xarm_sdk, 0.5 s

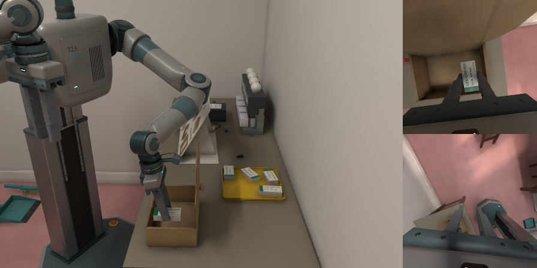R 465 -423 478, 0 0 -100, -100 0 0, 40. L 552 -121 94, 18 11 -98, 50 -86 0, 41. Base. Camera 1137 -848 817, -48 77 -43, 85 53 0
right.set_servo_cartesian([464.8, -422.5, 477.8, -179.8, -0.1, -89.9])
right.set_gripper_position(264)
left.set_servo_cartesian([552.4, -121.4, 93.7, -179.7, -11.9, 30.2])
left.set_gripper_position(272)
base.move(0.0, 0.0, 0.0)

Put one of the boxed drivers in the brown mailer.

right.set_servo_cartesian([465.2, -422.3, 477.7, -179.9, -0.1, -89.9])
left.set_servo_cartesian([564.4, -115.0, 24.7, -179.9, -12.1, 30.1])
left.set_gripper_position(206)
base.move(0.0, 0.1, 0.0)
